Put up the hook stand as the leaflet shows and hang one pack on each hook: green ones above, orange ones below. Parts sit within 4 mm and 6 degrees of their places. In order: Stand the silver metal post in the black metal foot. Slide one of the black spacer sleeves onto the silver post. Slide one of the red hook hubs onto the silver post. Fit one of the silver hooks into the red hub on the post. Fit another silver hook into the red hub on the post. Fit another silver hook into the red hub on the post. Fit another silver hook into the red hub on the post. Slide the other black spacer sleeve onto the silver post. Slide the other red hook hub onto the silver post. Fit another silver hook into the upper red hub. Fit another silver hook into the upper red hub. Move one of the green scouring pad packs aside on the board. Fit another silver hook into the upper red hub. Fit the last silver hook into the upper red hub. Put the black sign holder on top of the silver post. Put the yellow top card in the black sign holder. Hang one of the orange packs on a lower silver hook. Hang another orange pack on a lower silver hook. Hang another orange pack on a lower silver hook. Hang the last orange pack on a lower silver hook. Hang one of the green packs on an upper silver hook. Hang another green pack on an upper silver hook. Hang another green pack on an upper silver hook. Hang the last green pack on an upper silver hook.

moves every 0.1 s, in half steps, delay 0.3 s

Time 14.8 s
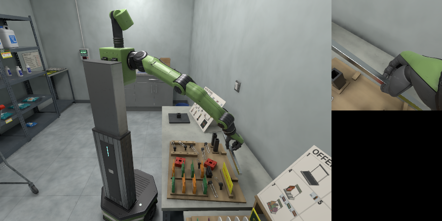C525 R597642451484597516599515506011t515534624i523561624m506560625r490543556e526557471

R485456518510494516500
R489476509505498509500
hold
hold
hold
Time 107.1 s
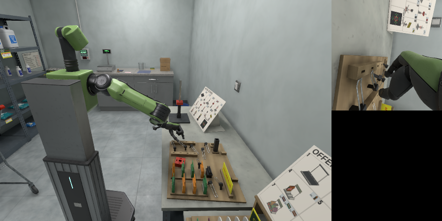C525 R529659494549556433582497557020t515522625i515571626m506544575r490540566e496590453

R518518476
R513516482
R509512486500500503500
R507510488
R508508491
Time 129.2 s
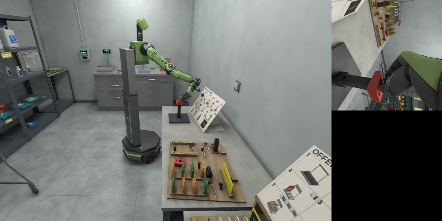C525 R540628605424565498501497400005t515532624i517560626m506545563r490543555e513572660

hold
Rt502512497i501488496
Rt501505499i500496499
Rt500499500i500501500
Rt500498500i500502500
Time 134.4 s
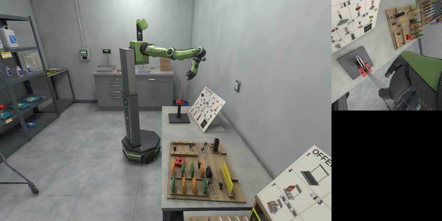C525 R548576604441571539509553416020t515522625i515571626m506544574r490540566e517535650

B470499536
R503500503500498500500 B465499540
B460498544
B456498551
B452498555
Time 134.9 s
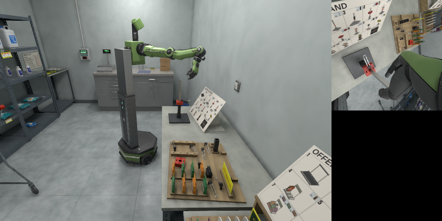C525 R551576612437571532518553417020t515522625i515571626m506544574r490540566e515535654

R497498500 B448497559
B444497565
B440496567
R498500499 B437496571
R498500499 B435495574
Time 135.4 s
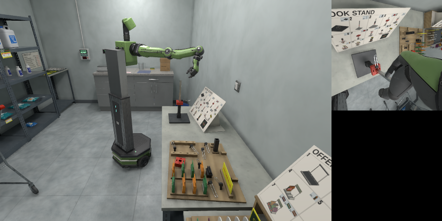C525 R553576628432571516537553424020t515522625i515571626m506544574r490540566e508535661

B432495577
B430495578
B428495580
B427494583
B427494584
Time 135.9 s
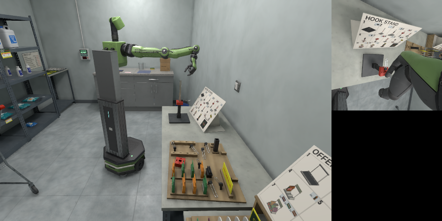C525 R551576646430571499555553436020t515522625i515571626m506544574r490540566e501536666

B426494584
R502502501 B425494584
B425493585
B426493584
B427494581
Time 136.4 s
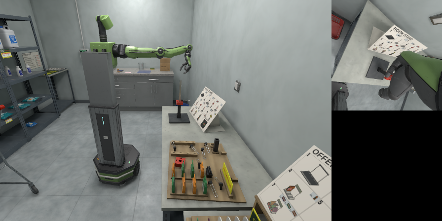C525 R542576666434571477573553457020t515522625i515571626m506544574r490540566e488535670

B428494578
B429494580
B432494577
B434495573
B436495570
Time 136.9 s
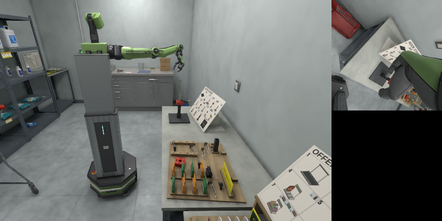C525 R528576683445571457583553482020t515522625i515571626m506544574r490540566e475536669

B439495568
B442495565
R500500500 B447496558
B450496553
R502500501 B454497549
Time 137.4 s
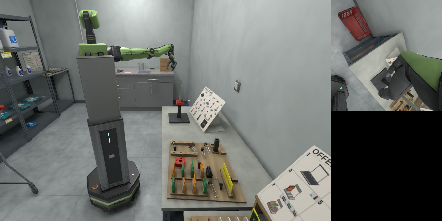C525 R511576694459571443584553506020t515522625i515571626m506544574r490540566e464536666

B458497543
B463498537
B467498531
B472499526
R500500500 B477499520
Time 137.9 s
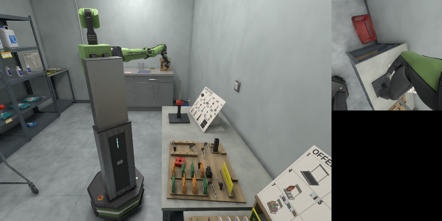C525 R497576699472571436581553523020t515522625i515571626m506544574r490540566e456535661

R501500498 B482499515
B487499511
B493499505
hold
R499500502 B500499497
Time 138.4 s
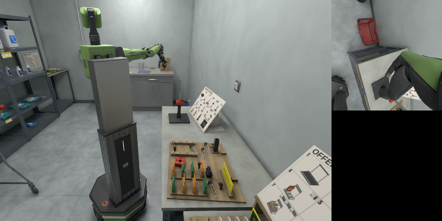C525 R491576699478571433579554531020t515522625i515571626m506544574r490540566e453535657

B500499490
B500499481
B500499471
R504500495 B500499463
B500499456
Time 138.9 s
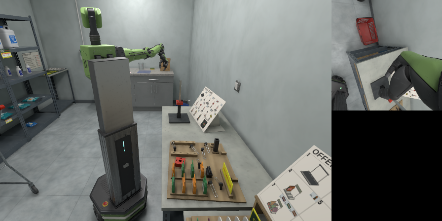C525 R495576696477571434579553529020t515522625i515571626m506544574r490540566e456535656

R501500498 B500499448
B500499442
R501498496502502501500 B499499436
B499499431
B499499425
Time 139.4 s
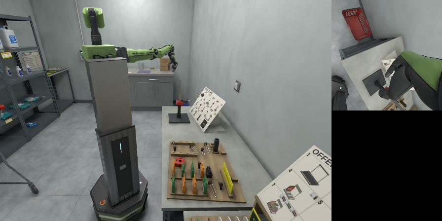C525 R519576678466571438583553516020t515522625i515571626m506544574r490540566e472535645

R501500498 B499499422
B499499420
B499499418
R498498499 B499499418
B499499417
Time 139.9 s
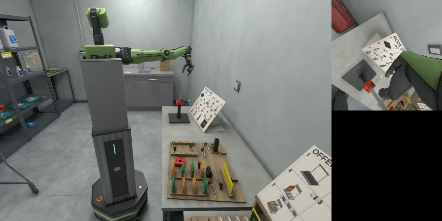C525 R552576639450571451584554492020t515522625i515571626m506544574r490540566e497535621

B498499418
B498499420
B498499422
B499499426
B499499431
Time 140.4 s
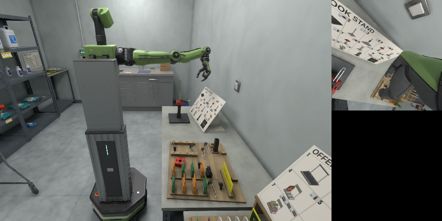C525 R575576586437571468578554467020t515522625i515571626m506544574r490540566e517535586

B499499435
R497500503 B499498442
B499498448
B499498455
R499498504 B499498462
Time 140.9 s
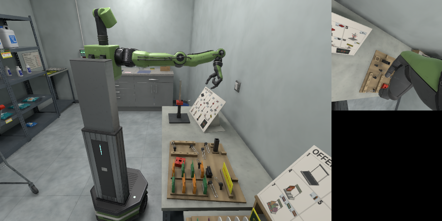C525 R581576537431571486566554448020t515522625i515571626m506544574r490540566e525535551

B499498470
B499498478
B500498487
R499500504 B500498495
hold
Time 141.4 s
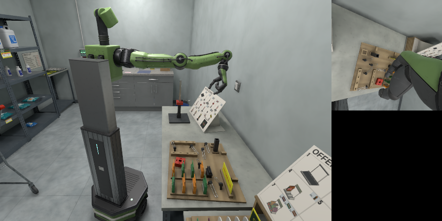C525 R578576510430571496558554439020t515522625i515571626m506544574r490540566e525535530

hold
hold
hold
R498502499 B500500500
R500512500e500512500
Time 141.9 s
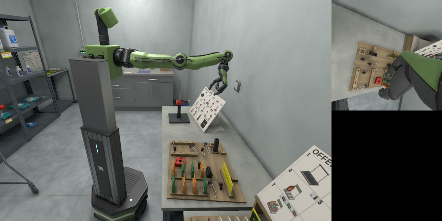C525 R578576508430571497557554438020t515522625i515571626m506544574r490540566e525535527

R499526502e500528500
R499534502e500538500
R500532500e500534500
R500520500e500522500
hold
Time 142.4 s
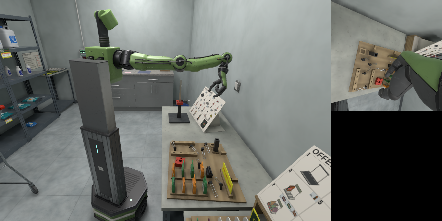C525 R577580508430571497557554438020t515522625i515571626m506544574r490540566e525538527

hold
hold
hold
hold
R504502495491502498500
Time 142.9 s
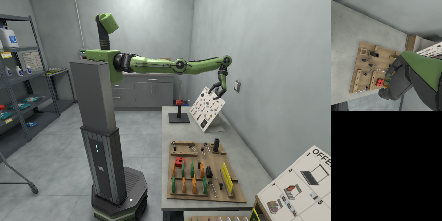C525 R578584508430571497557554438020t515522625i515571626m506544574r490540566e525543527

R506504490483502496500
R510504485475502492500
R513504482469502490500
R514506480465502489500
R513508482465500489500
R513508485466498487500
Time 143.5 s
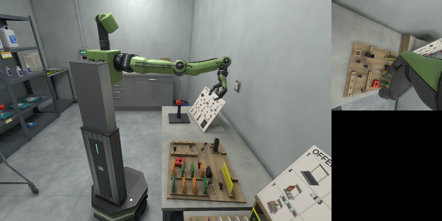C525 R579585506432573490558544432020t515522625i515571626m506544574r490540566e525545527

R512510486468496489500
R510512488468494489500
R510514488468494489500
R507516488466492487500
R506518490468490489500
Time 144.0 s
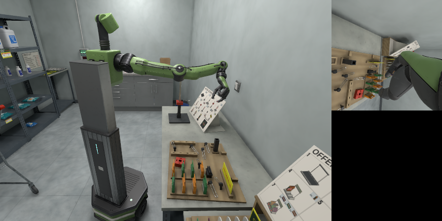C525 R583587500442573464562511423020t515522625i515571626m506544574r490540566e524555525

R505522491469488490500
R502524491471488488500
R501528490469486490500
R497532487471482491500
R493536486472482492500
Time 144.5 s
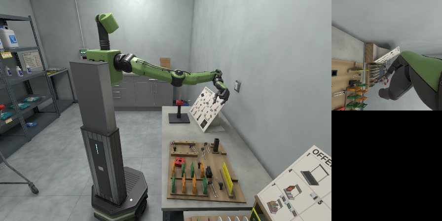C525 R585591496452565440568484428020t515522625i515571626m506544574r490540566e521561521

R489538485472480492500
R483542483473478495500
R478546479474476499500
R471550473476476501500
R464554465477474502500
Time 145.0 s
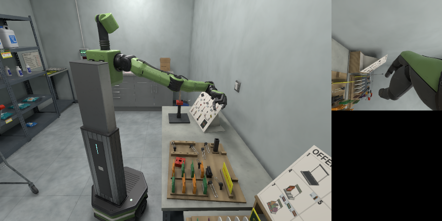C525 R585599492469548418576461448020t515522625i515571626m506544574r490540566e517567513

R455558457479474506500
R447556451482474509500
R437554444483476511500
R429548438486478514500
R429540435487482515500
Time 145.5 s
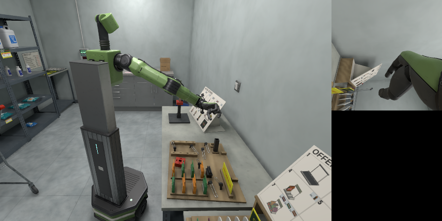C525 R577613483490527404585453478020t515522625i515571626m506544574r490540566e511568500

R430532434491486516500
R442534438497490516500
R456540447504494517500
R478560464515498520500
R497578479525500521500
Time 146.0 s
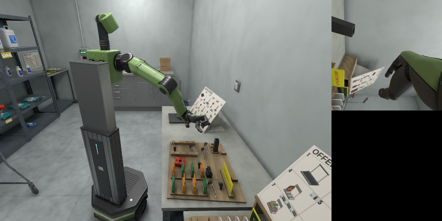C525 R558625465508514401593464503020t515522625i515571626m506544574r490540566e504562486

R504588493530502520500
R503590500530500520500
R500588506531498519500
R496582507531496516500
R494564508525496513500
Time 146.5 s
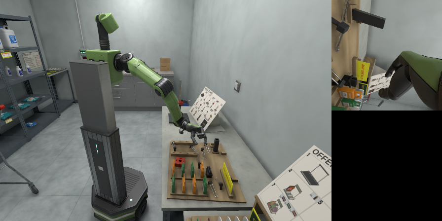C525 R554642457506530405598480500020t515522625i515571626m506544574r490540566e499566483

R494546508518498510500
R498524506
hold
hold
hold
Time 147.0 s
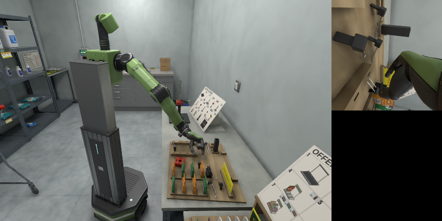C525 R554662459502552415600494499020t515522625i515571626m506544574r490540566e494575482

R497502487503498500500
R498506475504500501500
R498508465504502501500
R498510459503502503500
R498508462
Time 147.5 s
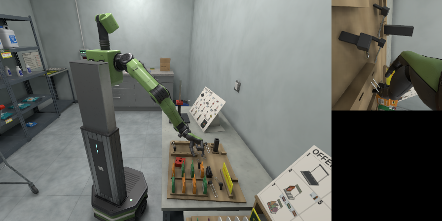C525 R554663458502554416600495499020t515522625i515571626m506544574r490540566e493575482

R500506469502502501500
R501506477502502501500
R501506483
R500504484
R499502489502500501500
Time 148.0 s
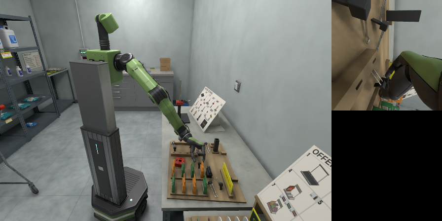C525 R553666448500556417600496497020t515522625i515571626m506544574r490540566e492576480

R499500492
R500500497
hold
hold
Rt500505500i500494500
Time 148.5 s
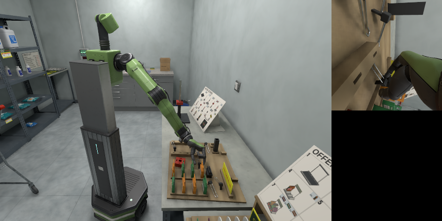C525 R553667445499557418600497497020t515522625i515571626m506544574r490540566e491576480

Rt500506500
Rt500506500i500493500
Rt500505500i500493500
Rt500505500i500493500
Rt500505500i501493500
Rt500501499
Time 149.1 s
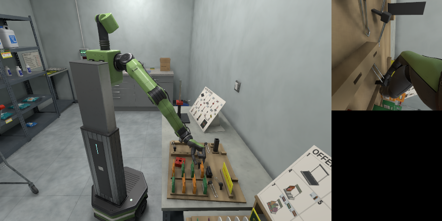C525 R553667445499557418600497497011t515528625i516564626m506544574r490540566e491577480

Rt500506498i501492497r500500499
Rt501511496i502487495m500500497r500500497
Rt501516495i502485494
Ri502487495m500500497r500500497
Ri502486495m500500497r500500497
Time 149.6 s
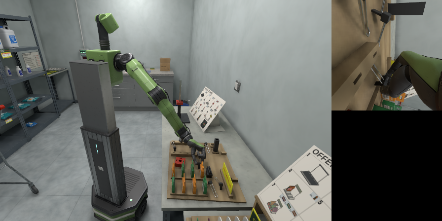C525 R553667445499557418600497497007t515530624i516559626m506544574r490540566e491577480

Rt502515496m500500497
Rm500500497r500500497
hold
R500498500m500500497r500501497
R499488502498500499500
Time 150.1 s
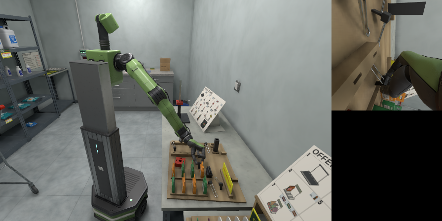C525 R553667445499557418600497497006t515531624i516558626m507544569r490540561e491577480

R499476502498498496500
R497460500498494493500m500500497r500501498
R497448500496492492500
R496454502492494494500
R497470500491498495500
